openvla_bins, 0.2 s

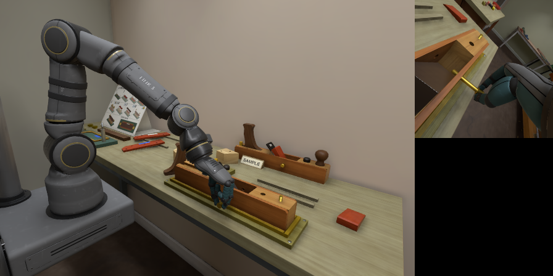R 31 155 516, 1 95 31, 74 20 -64, 1, tips 12 30 104, 13 50 105, 5 38 53. Base. Camera 335, 3 -96 -27

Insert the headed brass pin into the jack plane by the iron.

130 127 131 128 128 128 0 128 128 128 128 128 128 128 128 128 128 128 128
